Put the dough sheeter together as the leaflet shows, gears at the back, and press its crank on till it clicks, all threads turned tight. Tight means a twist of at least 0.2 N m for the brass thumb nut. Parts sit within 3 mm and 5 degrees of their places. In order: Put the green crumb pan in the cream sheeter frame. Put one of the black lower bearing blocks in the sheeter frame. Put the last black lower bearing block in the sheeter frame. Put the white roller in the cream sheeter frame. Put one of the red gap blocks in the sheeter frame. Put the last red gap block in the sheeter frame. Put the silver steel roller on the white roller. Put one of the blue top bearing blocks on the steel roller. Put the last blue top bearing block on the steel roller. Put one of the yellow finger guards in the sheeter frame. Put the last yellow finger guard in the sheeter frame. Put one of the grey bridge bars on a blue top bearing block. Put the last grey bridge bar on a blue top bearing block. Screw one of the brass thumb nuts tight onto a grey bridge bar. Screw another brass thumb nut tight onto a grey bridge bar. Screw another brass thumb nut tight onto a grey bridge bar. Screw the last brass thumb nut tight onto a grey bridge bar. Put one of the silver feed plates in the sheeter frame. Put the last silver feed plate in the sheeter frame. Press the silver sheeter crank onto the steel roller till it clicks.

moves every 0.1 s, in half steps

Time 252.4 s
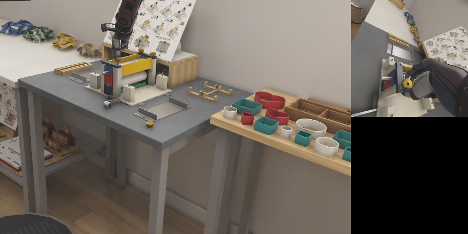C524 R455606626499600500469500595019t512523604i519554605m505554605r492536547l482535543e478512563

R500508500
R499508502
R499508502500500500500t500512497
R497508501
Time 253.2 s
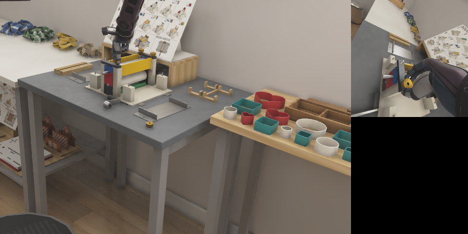C524 R456609626498600500469499595019t511523604i519554605m505554605r492536547l482535543e478514563

hold
R495502513t500506499i500497500m500498500
R489502524499500497500t501500500i500500501m500500501
R476502523t500499499i500503500m500503500
R463502513t500503499i500504500
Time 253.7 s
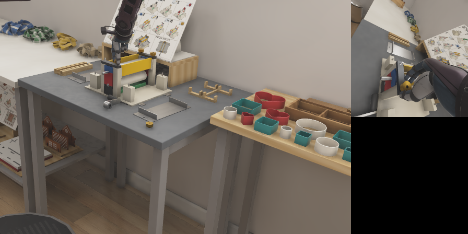C524 R454609628500600499469500595028t510513605i519553606m505554605r492536547l482535543e476514567

R460502487
R474502462501500498500e515512461
R505500455t501505500i500501500r500500501l500500501e516500459
R533498464t501502500i500501500m500501501l500499503
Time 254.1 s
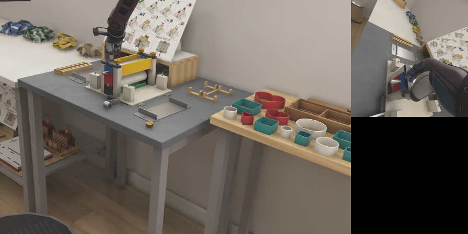C524 R450609623501600500469501595023t511520604i519556605m505556604r492536547l482535543e479517561

R556498487r500498505
R568500513i500501500r500499504l501498503
R568502539499502497500m498492498l501499502
R553504551m497484496r500500502l500499502
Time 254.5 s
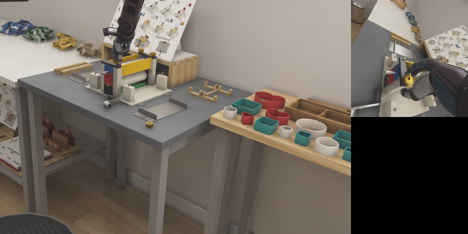C524 R459609624500600500468500595030t512521604i522566606m506562607r492534552l482533547e478513563

R510504547i497490499
R465500536i500497500m500499500r500500502l500500501
R436498512m500502501l500500501
R425496488i501501500r500500502l501500501
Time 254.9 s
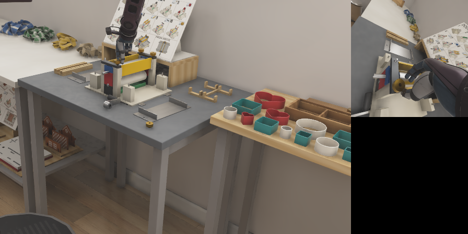C524 R457609631501600499469501595024t507520604i520557606m505556605r492534554l482532548e475514569

R439498464t506501501l500500501
R455498450t514507501l500500501
R492498454t515512500
R530500467t504504500
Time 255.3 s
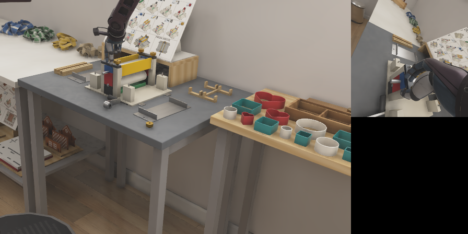C524 R450609622500600500469501595024t513521604i520558605m505557605r492534555l482532549e479517561

R559500491t500501500
R570502514t497499500
R568502539t498499500
R550504549m497485497
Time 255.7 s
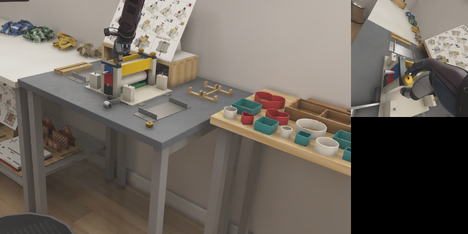C524 R460609625500600500468500595030t513522604i523566606m506562606r492534555l482532549e478513563

R507504543i497490499
R463500535i499497500m500499500
R436498512
R428496487i500501500
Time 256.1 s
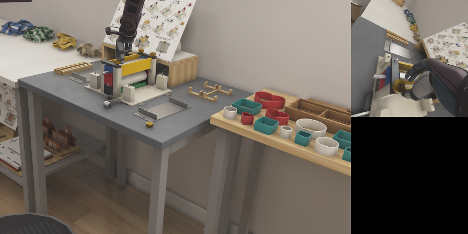C524 R457609631501600499469501595025t507520604i520557606m505557605r492534555l482532549e475514569

R439498464m500501500
R453498450t514506501
R489496455t515511500
R530498467t504504500
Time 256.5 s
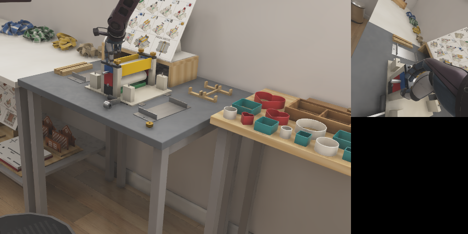C524 R450609622500600500469501595024t513521604i520558605m505557605r492534555l482532549e479517560

R559502491t500501500
R570502514t498499500
R568502539t498499500
R550506549m497485497
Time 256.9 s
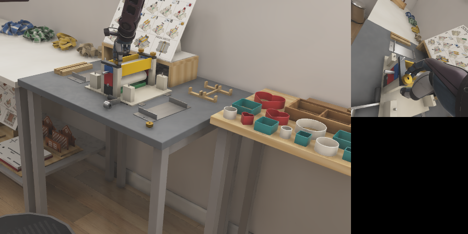C524 R460609625500600500468500595030t513521604i522566606m506562606r492534555l482532549e478513563

R507504543i497490499m499494499
R464498533i499497499m499499500
R436496512i500499500
R427498489
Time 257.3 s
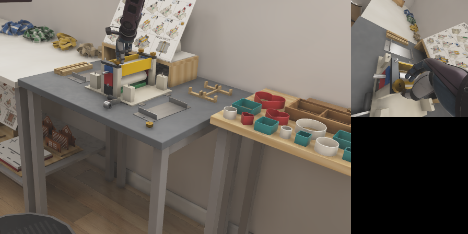C524 R457609631501600499469501595025t507520604i520557605m505557605r492534555l482532549e475514569

R439500464i500501500m500501500
R455498450t514506501
R490496453t516512500
R530500467t504504500
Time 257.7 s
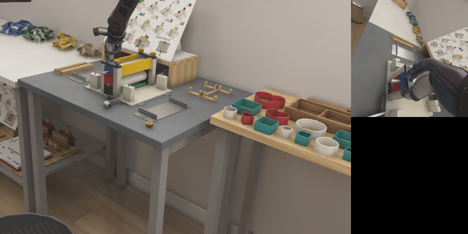C524 R449609623500600500469501595025t511520605i520558605m505558605r492534555l482532549e479517560

R559502491t501500500
R570502514t498499500m500499500
R567502537t498499500m498491498
R550502547m497485497
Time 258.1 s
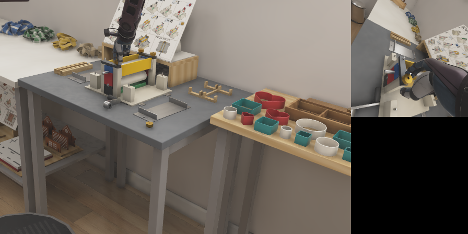C524 R460609625500600500468500595030t513521604i522566606m506562606r492534555l482532549e478513563

R504502545i497490499m499494499
R463500535i500497500m500499500
R436498512m500502500
R428498487m500502500
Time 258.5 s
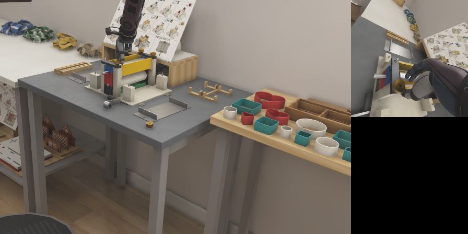C524 R457610631501600499469501595025t507519604i520557605m505557605r492534555l482532549e475514569

R439498464t506502500i500501500e514520465
R455496450t514508501e517514455
R493498457t513512500e516502459
R532502467t503503500
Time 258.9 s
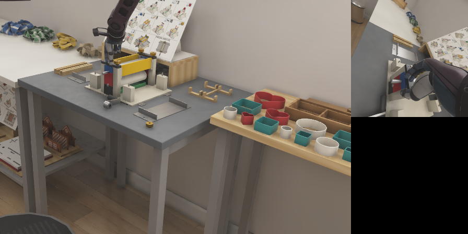C524 R450610622501600500469501595024t513521604i520558605m505558605r492534555l482532549e478517561

R559500491
R570500514t498498500
R565502536m498490498
R550502547t499499500i498495499m498485497
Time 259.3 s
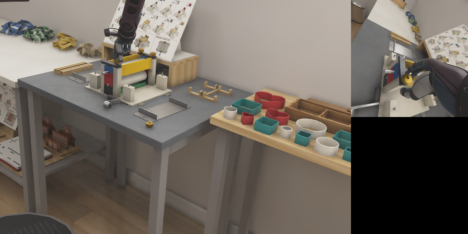C524 R460609625500600500468500595030t513521605i522566606m506561606r492534555l482532549e478513563

R504502545i497490499m499494499
R463500535i499497500m500500501
R436498512m500502501
R428498487
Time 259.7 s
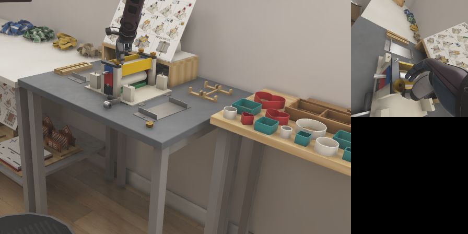C524 R457610631501600499469501595025t507519604i519557605m505557605r492534555l482532549e475514569

R439498464
R453498450t514508501i500501500
R492498454t513512500
R532500467t503504500
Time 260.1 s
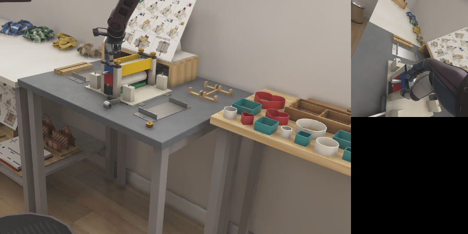C524 R450610622500600500469501595024t513521605i519558606m505558605r492534555l482532549e479517561

R559500491t500500499
R570500514t498499500
R568502539m497493498
R555504547t499499500i499496499m497485496
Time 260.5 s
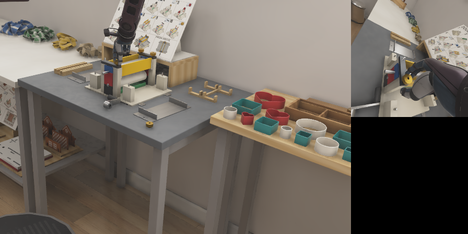C524 R460609625500600500468500595030t513521604i522566606m506562606r492534555l482532549e478513563

R526504532i498490498m499494498
Ri500497499m500499500
Rm500501501
Ri500501501
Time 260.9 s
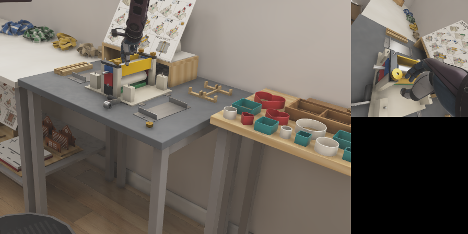C524 R464610628500600499469501595023t513521604i520557605m505557605r492534555l482532549e476513567

hold
hold
hold
R497500501
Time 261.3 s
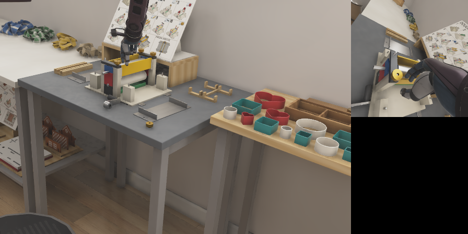C524 R464610628500600499469501595024t513521604i520558606m505557605r492534555l482532549e476513567

R497500501
hold
hold
R475498514
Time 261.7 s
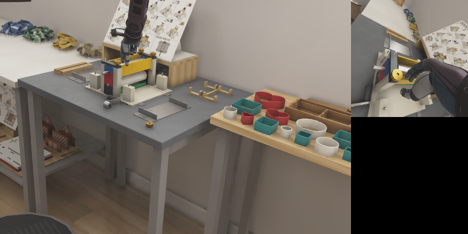C524 R464610629500600499469501595024t513521604i520558606m505557605r492534555l482532549e476513567

R455498523
R438498510
R432498489
R439498464t506502501
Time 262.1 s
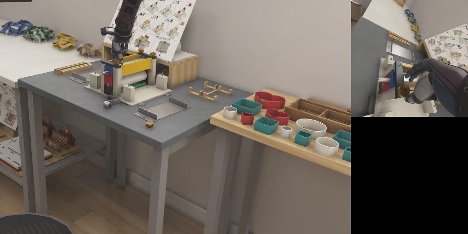C524 R454610629501600499469501595033t498512603i520558606m505557605r492534555l482532549e476515568

R453498450t514507501
R490498453t516512500
R530500467t504504500
R559500491t500501500
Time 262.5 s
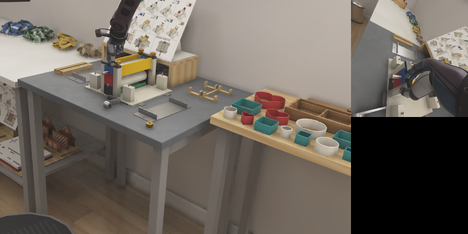C524 R452610620499600500468500595024t515522604i520558606m507560606r492534555l482532549e479516559

R570500514t497499501
R568502539t498499500
R550504549m496485497
R506504545i497490498m499494498
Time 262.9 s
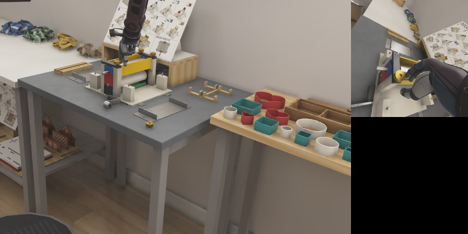C524 R463610628500600499468501595024t513521605i520559606m505557605r492534555l482532549e477513566

R466500534i499497499m500499500
R436496512i500499500
R428496487m500502501
R439498464
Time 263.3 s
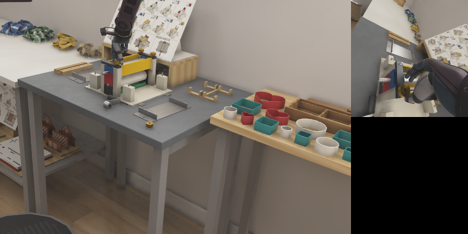C524 R453610629501600499469501595033t498512603i520557605m505557605r492534555l482532549e476515568

R455498450t514507501
R489498455t515512500
R530500467t504504500
R559500491t501500500
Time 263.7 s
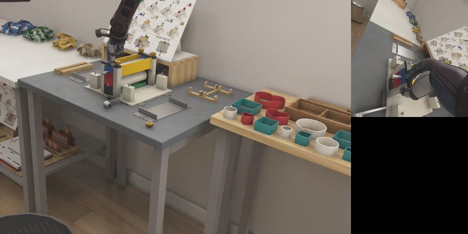C524 R452610621500600500469500595023t515522604i520557606m505559606r492534555l482532549e479517559

R570500514t498499500
R567502537t498499500m498491498
R552502548m497485496
R512502547i496491498
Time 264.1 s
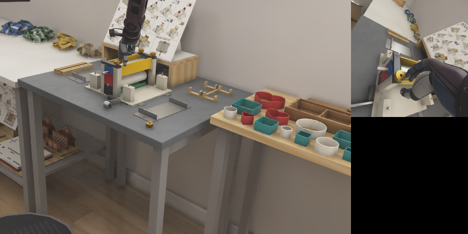C524 R462610627500600499468501595025t513521604i521560606m506558605r492534555l482532549e477513566

R467500536i499497499m500499500
R436498512m500502501
R428498487i500501500
R439498464e514520465
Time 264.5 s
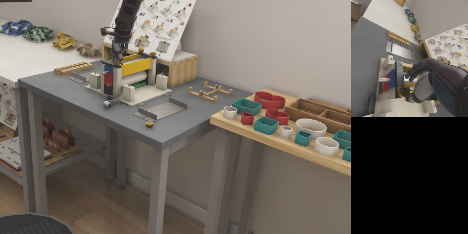C524 R454610629501600499469501595031t497514603i520557605m505557605r492534555l482532549e476515568

R453498450t514506501e517514455
R486498454t517511501e516504459
R528500466t506504500
R561498491t501500500
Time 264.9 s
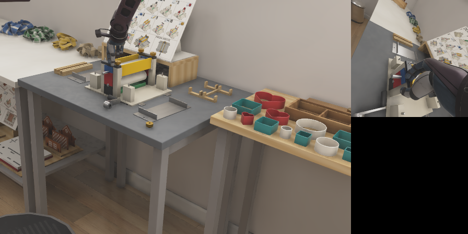C524 R452610621499600500468500595025t515522604i519558605m506562606r492534555l482532549e479516560

R570500514
R567502537m498491498
R550502547m496485497
R519502533i496498500m498486496
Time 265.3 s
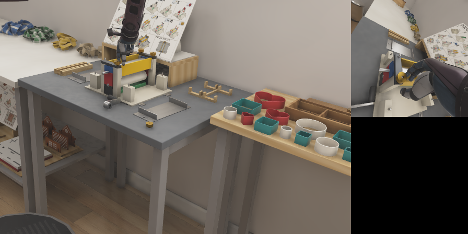C524 R461609626500600500468500595026t513521604i521561606m506559605r492534555l482532549e477513565

R463506501i498496500m499497499
R458498488m500501500
R475494493m500503501
hold
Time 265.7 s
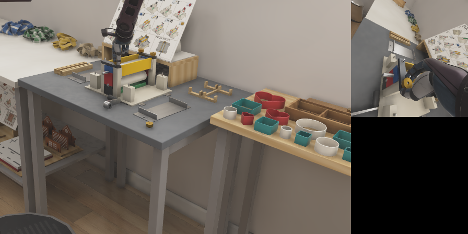C524 R456610626500600499469501595024t513521604i519558606m505557605r492534555l482532549e477515564

hold
hold
hold
R497500501t500505500i500494500m501496501
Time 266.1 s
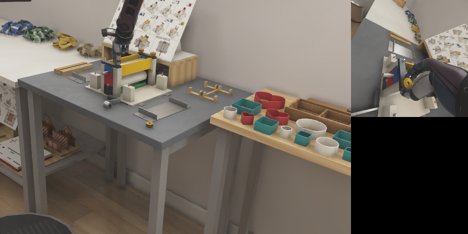C524 R456610626500600499469501595024t513521604i519557606m505557605r492534555l482532549e477515564

R497500501500502500500
R497500503500514500500i500494500m500496500
R497500501500528500500t500505499i500497499m500498499
R498500499501536498500t501515495i499494497m499495497r500500498l500501499
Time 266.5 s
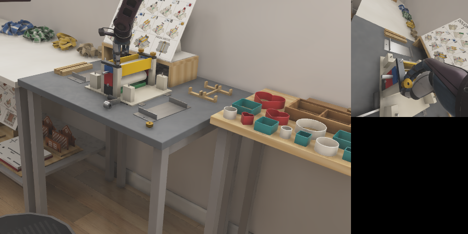C524 R456610626500600499482501598020t512522605i520554606m505555606r492534555l482532549e478517562

R498500499501538498500t503524491i499490496m499491495l501500498
R499500502500538500500t504524491i498489496m499489495r500500498l501501498
R499498502500536500500t506523491i498488496m500488495r500500498l501501498
R499498502501536498500t507520493i497489497m500490496r500500498l501500498
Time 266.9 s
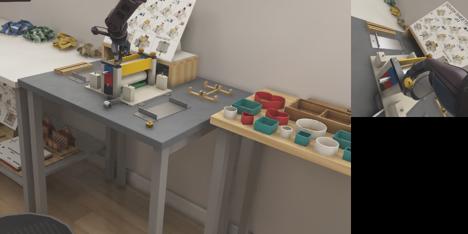C524 R456610626500600499508501600017t509525604i521553605m505555605r492534552l483534547e479524557

R501498503501538498500t508522492i497488496m500488496r499500498l500500498e497526492
R501498503500538500500t509523492r499500498l500500498
R497500501500536500500t509523491m500491496r500500498l500500498
R497500501500536500500t510523491r500500498
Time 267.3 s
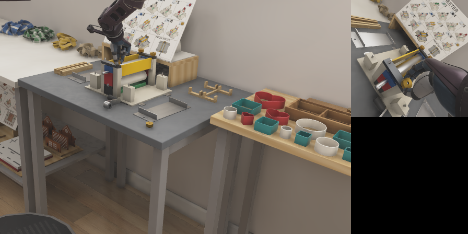C524 R456610626500600500535500594016t508525604i520553605m506553605r492534550l482533545e478529555

R497500501500534500500
R497498501501522498500t513523491m499490496r500501498l500501499
hold
Rt516523491i497488496l500501499
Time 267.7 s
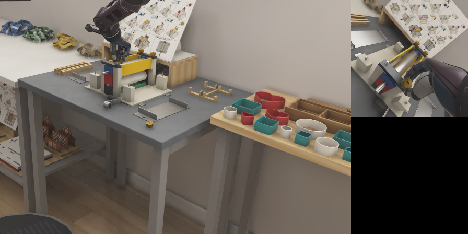C524 R456610626500600500546500589016t507525603i520553605m506554605r492535548l482534543e477532555

hold
hold
Rt517524491r500501499l500501499
hold
R495498502
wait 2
Rt509513497i498493498m499495498
Rt500501500i501500500m500499500
Rt500498500i500502500m500502500
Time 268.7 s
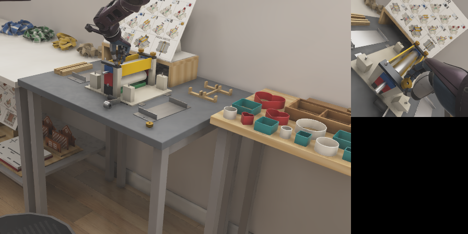C524 R456610626501600500546500589017t506524604i520553605m505554605r492536547l482535542e477532556

R496498500t501496500i500505500m501504500
Rt504490500i500511500m500511500r500500501l500499501
Rt506490500i500509500r500497503l500498504
Rt505494500m500505500r500498505l500499503
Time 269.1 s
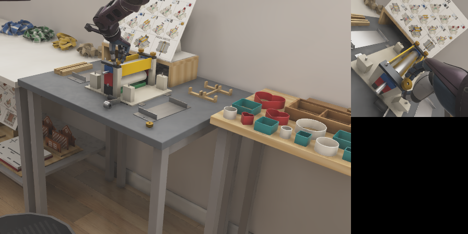C524 R456610626501600500546500589034t509516604i521562606m505563605r492535548l482534544e477532556

Rt503499500r500499503l501499505
Rr500500502
Rr500500502l500499503
Rl500499502
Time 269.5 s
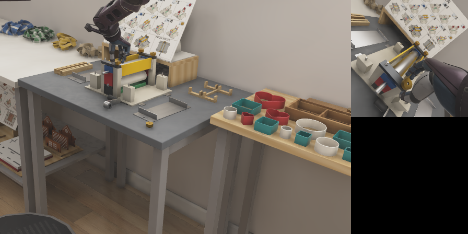C524 R456610626501600500546500589037t512514604i520564605m506563605r492534553l482533549e477532556

Rt501501501r500500502l500500502
Rr500500502
R497496501
R497478501r500500502
R499460497e510466497
R510448480500496500500
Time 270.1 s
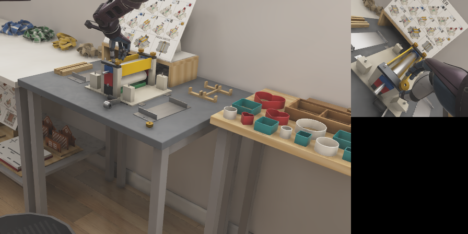C524 R456606626501600500546500589036t512515605i520564605m506563605r492534555l482533550e478529555

R525452458497490501500
R539482433500482500500
R547520417500478500500e513488406
R552540411500478500500
